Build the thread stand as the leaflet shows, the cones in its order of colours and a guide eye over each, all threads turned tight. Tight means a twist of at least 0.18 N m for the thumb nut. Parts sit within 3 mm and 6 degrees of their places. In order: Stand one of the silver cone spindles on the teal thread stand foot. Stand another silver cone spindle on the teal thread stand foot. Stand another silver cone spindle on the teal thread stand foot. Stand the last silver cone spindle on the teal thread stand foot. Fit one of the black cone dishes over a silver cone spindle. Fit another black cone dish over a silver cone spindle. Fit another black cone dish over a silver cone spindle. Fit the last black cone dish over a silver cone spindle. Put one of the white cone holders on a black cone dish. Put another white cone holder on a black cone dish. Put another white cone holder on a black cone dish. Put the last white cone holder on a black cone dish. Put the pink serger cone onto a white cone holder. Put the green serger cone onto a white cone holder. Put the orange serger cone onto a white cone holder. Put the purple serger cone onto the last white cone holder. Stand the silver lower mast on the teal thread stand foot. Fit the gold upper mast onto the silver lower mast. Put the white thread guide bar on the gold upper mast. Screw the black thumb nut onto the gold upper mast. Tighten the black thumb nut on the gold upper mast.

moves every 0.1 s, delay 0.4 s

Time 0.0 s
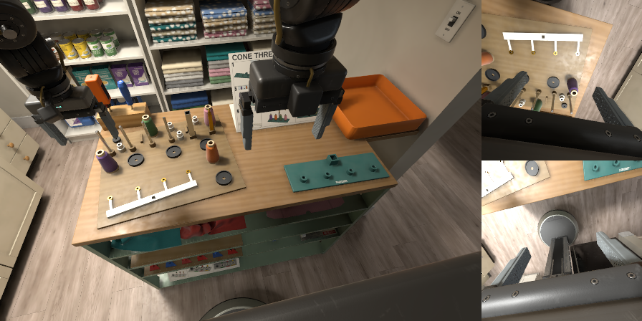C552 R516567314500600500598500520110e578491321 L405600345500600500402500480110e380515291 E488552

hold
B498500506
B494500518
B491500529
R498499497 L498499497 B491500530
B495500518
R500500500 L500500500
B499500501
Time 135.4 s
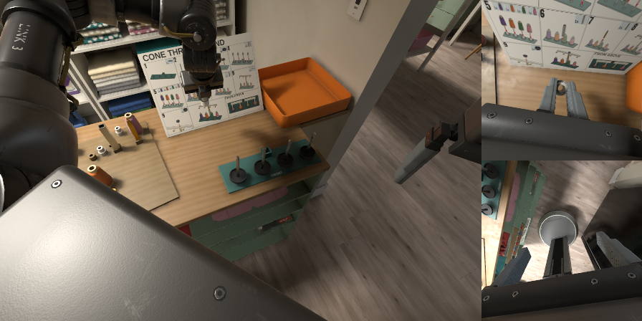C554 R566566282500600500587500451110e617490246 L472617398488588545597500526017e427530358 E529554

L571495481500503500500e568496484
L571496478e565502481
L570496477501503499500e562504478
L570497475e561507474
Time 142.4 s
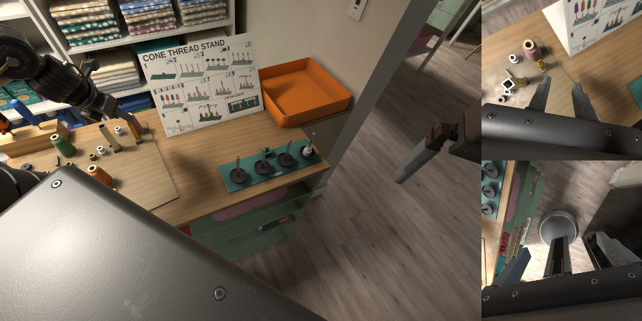C554 R566566282500600500587500451110e618490246 L406619375518589542593499463036e357559302 E529554

L464530501501503500500e499507492
L477539500501502501500e500509497
L488545500e501510500
L496548499e502510504
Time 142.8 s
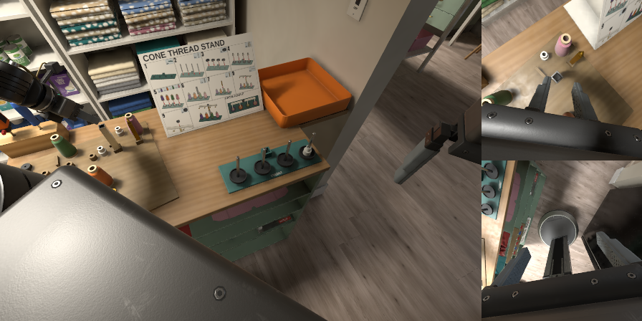C554 R566566282500600500587500451110e618490246 L382621376522588541589499455036e352560289 E529554

L500542500
L501531500
L501518500
hold
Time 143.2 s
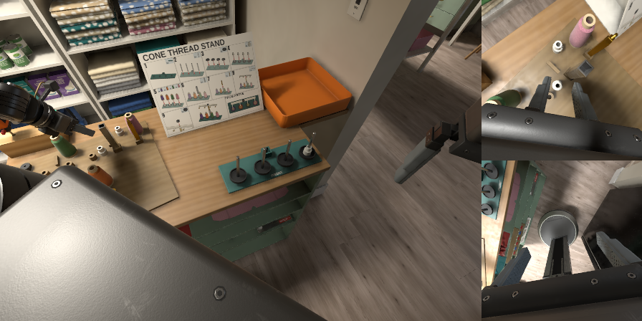C554 R566566282500600500587500451110e618490246 L373636376523588541588500452036e352562287 E529554

hold
hold
hold
L501507500
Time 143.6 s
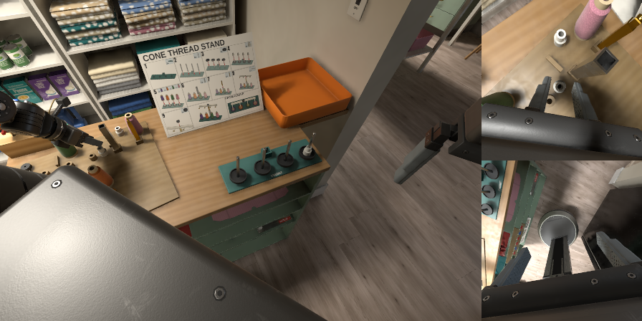C554 R566566282500600500587500451110e618490246 L373648376522588541588500452036e353565289 E529554

L501514500
L501519500
L500518500
L500514499e502506504
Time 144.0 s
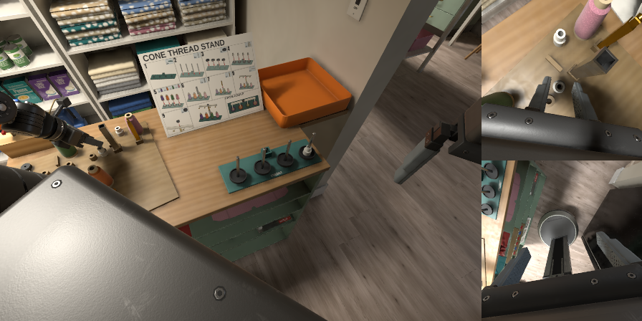C554 R566566282500600500587500451110e618490246 L373648376522588542588500453036e353565289 E529554

L500510499
hold
hold
hold
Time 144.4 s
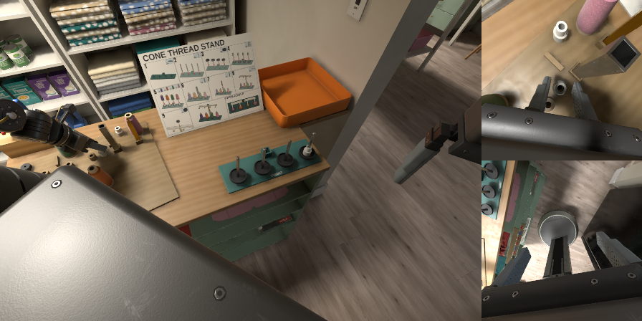C554 R566566282500600500587500451110e618490246 L373655376522588541588500452036e354566291 E529554

L500500500500500500464
hold
hold
hold
hold
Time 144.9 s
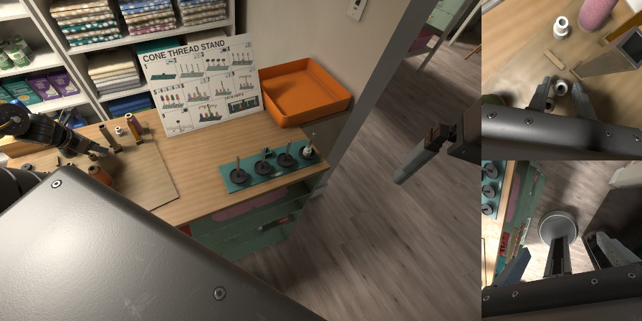C554 R566566282500600500587500451110e618490246 L373657376522588541588500452036e354567291 E529554

hold
hold
hold
L500487500
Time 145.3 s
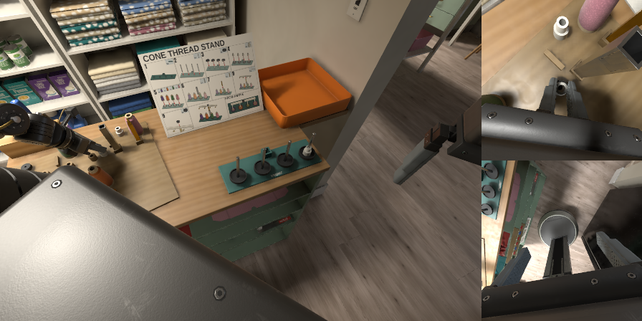C554 R566566282500600500587500451110e618490246 L373657376522588542588500452017e354567291 E529554

L500473500
L501452500e495490489
L502439499e495489489
L503434500e496488493
L507438502499500500500e499489500
L515449506499499500500
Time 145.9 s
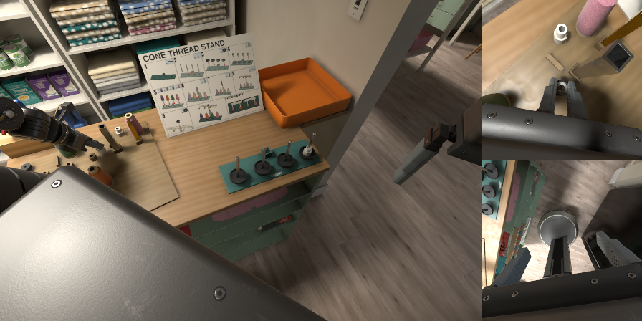C554 R566566282500600500587500451110e618490246 L373650376522588542588500453017e354566290 E529554

L524459511499498500500
L535470514499496500500
L546477517499495500500
L558486518499494500500
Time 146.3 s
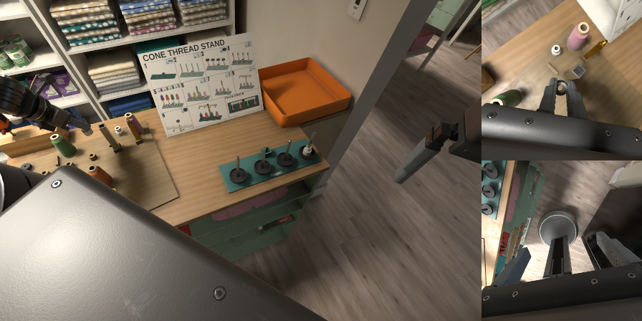C554 R566566282500600500587500451110e618490247 L375626376522588542588500453017e352562287 E529554

L565494519499493500500e516489545
L570499517499492500500
L573499516500492500500
L574499513500492500500
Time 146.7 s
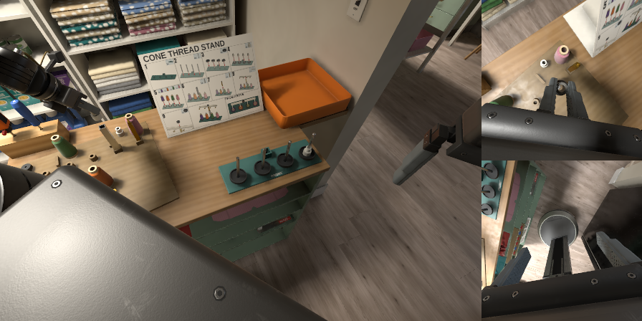C554 R566567282500600500587500451110e618490247 L389615382520589542591500458017e354558294 E529554

L575499510499491500500
L576499507499491500500
L576499504500491500500
L576499500500492500500e565481555
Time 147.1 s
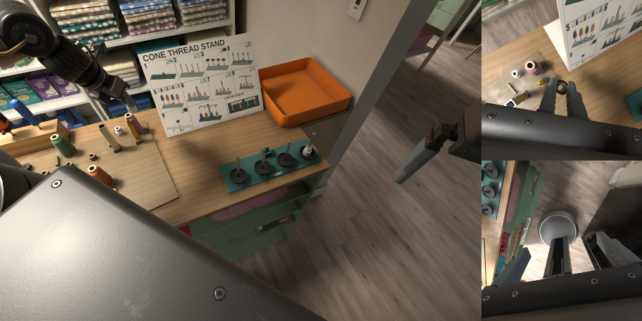C554 R566566282500600500587500451110e618490246 L416614388515589543595500467017e361551313 E529554

L576499497500491500500e575472551
L574498494500491500500e582464543
L575498491500491500500e589462535
L573498487500491500500e591469526
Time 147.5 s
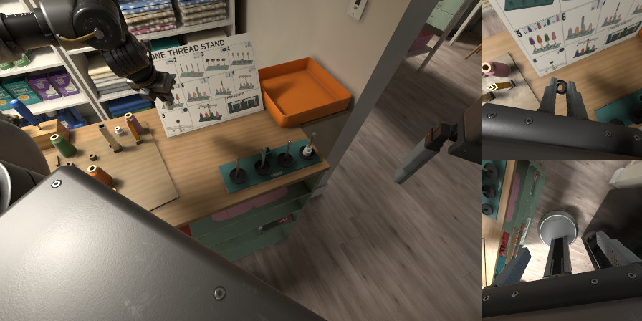C554 R566566282500600500587500451110e618490246 L441614391510589544597500477017e380544336 E529554

L574498484501491500500e595471517
L572499481501491500500e596474507
L571499479501492500500e592482499
L571500476500492500500e591484490
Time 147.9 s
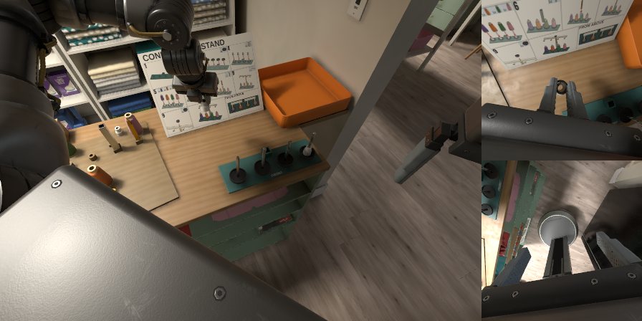C554 R566566282500600500587500451110e617490246 L470614389505589544599500489017e410532354 E529554

L571502473500492500500e588491484
L568505471501492500500e585496477
L565509469501492500500e579500472
L555514473501494499500e567507473
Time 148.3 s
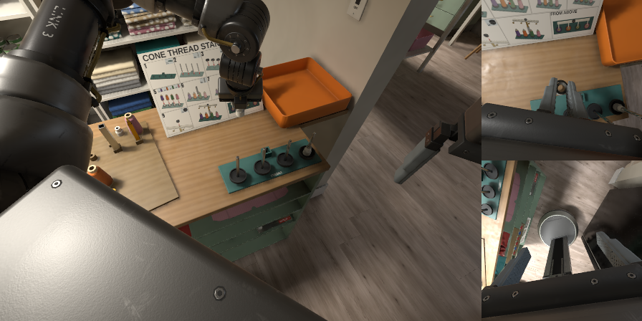C554 R566566282500600500587500451110e617490246 L498613382500589546600500500017e446522358 E529554

L543518478501495499500
L525520486
L512518493
L503512498
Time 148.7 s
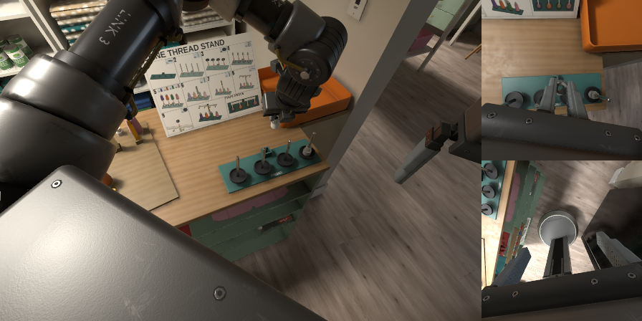C554 R566566282500600500587500451110e617490246 L527616370494589546599500513017e480520350 E529554

hold
hold
hold
hold
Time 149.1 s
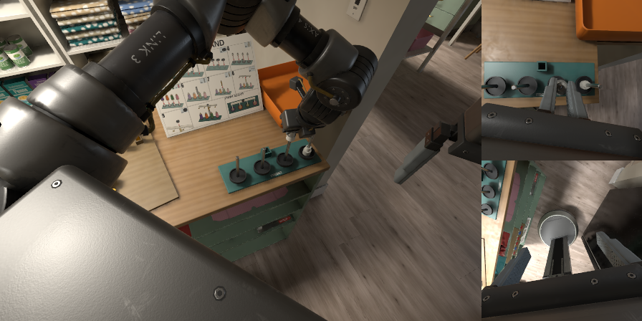C554 R566566282500600500587500451110e617490246 L537623365493588546599500516017e494526344 E529554

L500503500
L499509500500499500500
L499518500
L500525500
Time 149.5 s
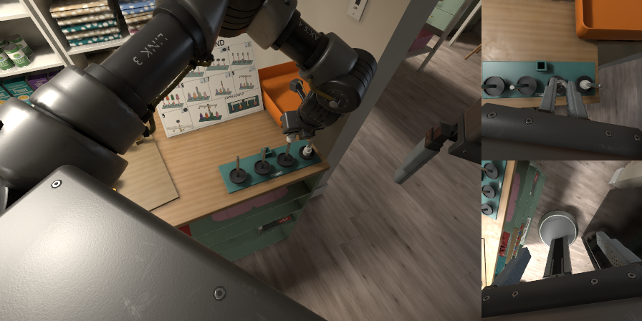C554 R566566282500600500587500451110e617490246 L537624365493588546599500516017e495527344 E529554

L500536500
L500543500
L499546500e510533498
L500541500e509530497
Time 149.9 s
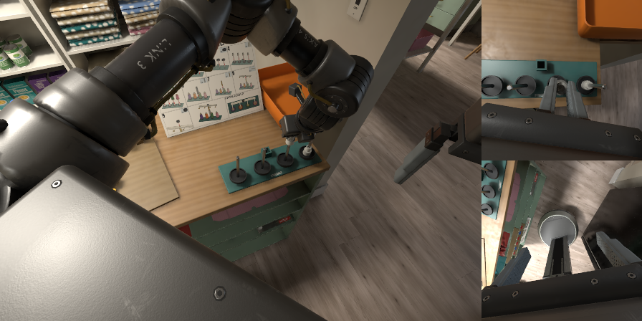C554 R566566282500600500587500451110e618490246 L537628365492588546599500517017e495529344 E529554

L500531500e505526499
L500521499e500522502
L500510499
hold
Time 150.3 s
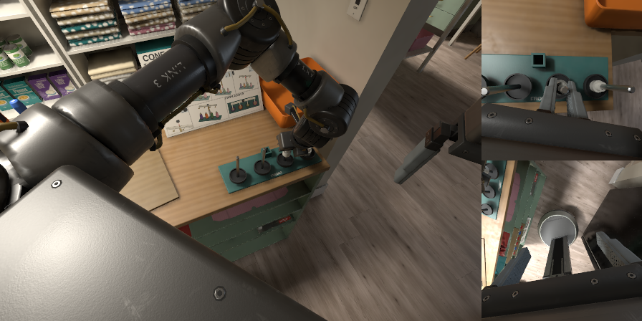C554 R566566282500600500587500451110e617490246 L537644365492588546599500517017e498541344 E529554

L499503500
hold
hold
L500500500500500500500
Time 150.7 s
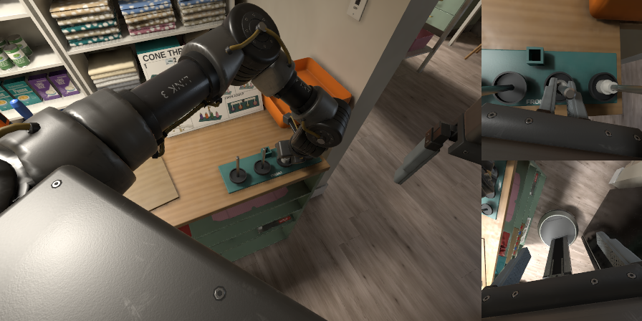C554 R566566282500600500587500451110e618490246 L537651365492588547599500517017e499549344 E529554

hold
hold
hold
hold
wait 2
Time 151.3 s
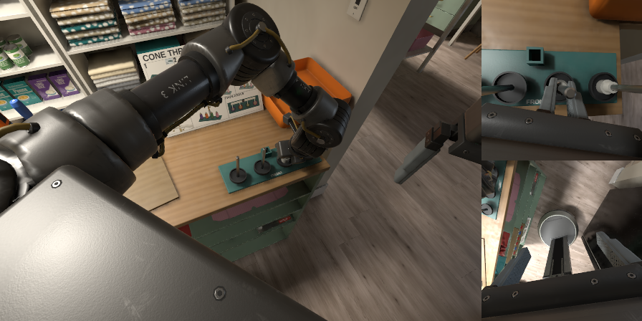C554 R566566282500600500587500451110e617490246 L537651365493588547599500517017e499549344 E529554

hold
L500500500500500500513
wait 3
L500497500
L499488500
L499475500
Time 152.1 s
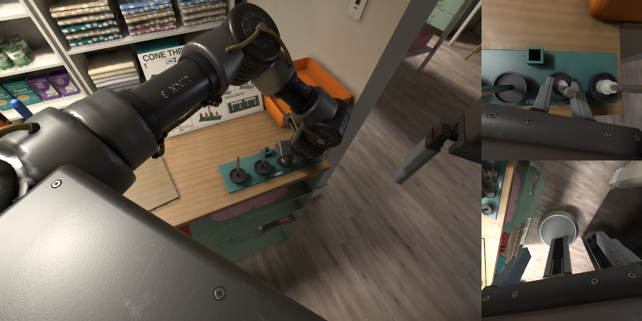C554 R566566282500600500587500451110e617490246 L537651365493588547599500517030e499549344 E529554

L499458500
L498447500
L494447502499500500500
L486455506498499500506
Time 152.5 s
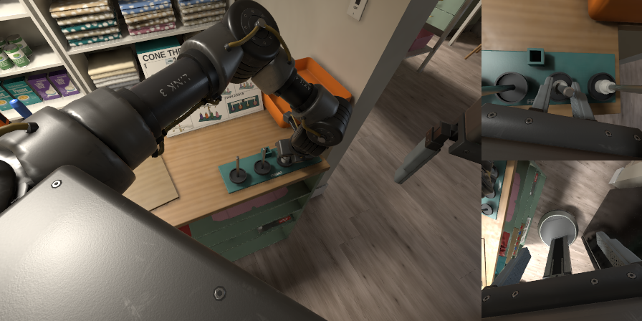C554 R566566282500600500587500451110e617490246 L537648365493588547599499517030e499548344 E529554

L475466513498497499500e469470511
L463476518497496498500e460476515
L449487524496495498500
L439496526495494497500
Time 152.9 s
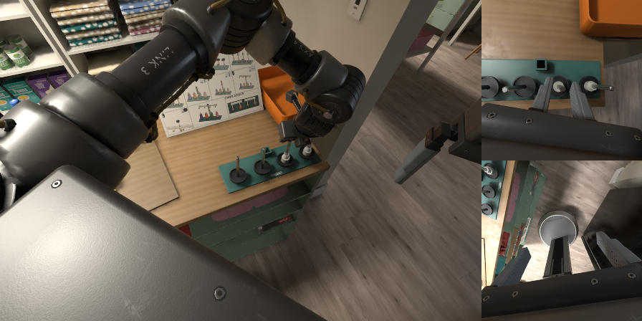C554 R566566282500600500587500451110e617490246 L535629366493588547599499516030e495534346 E529554

L433502527495493497500
L431504527494493497500e426499516
L430504526494493497500
L429504524495493497500
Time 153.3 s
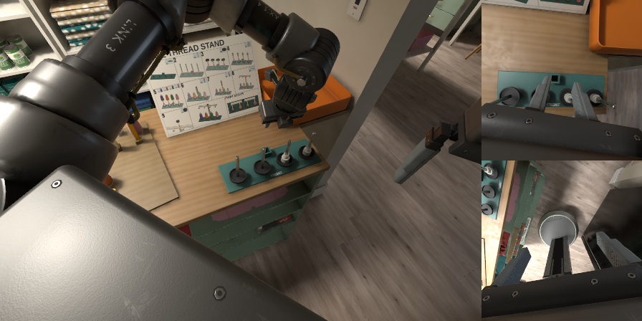C554 R566566282500600500587500451110e617490246 L520621373493590542598498522036e479525352 E529554

L429504521495493497500
L428504520495493497500e422517496
L428504519494493497500e425516490
L427505518494492497500
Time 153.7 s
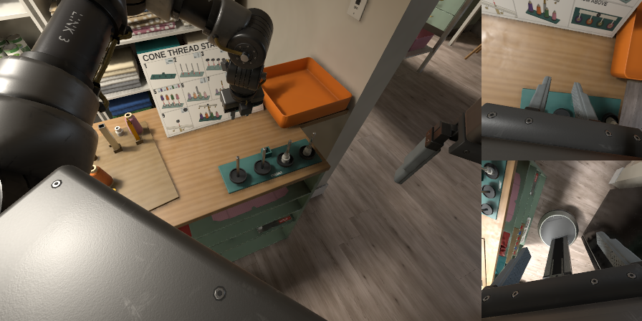C554 R566566282500600500587500451110e618490246 L494622383493593535595495531036e451524358 E529554

L427505517495492498500
L427504514495493498500e441519479
L427503512495493498500e448518478
L427504511495492498500e456514478
